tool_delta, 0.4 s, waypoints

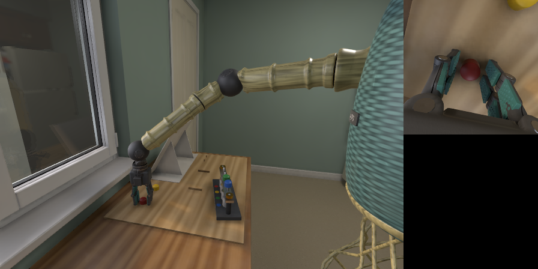R -257 534 776, 1 100 0, 100 -1 -1, 47. Base. Camera 563, 0 28 96, 100 -1 0

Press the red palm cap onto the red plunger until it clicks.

R500500499501500499460 B500500500
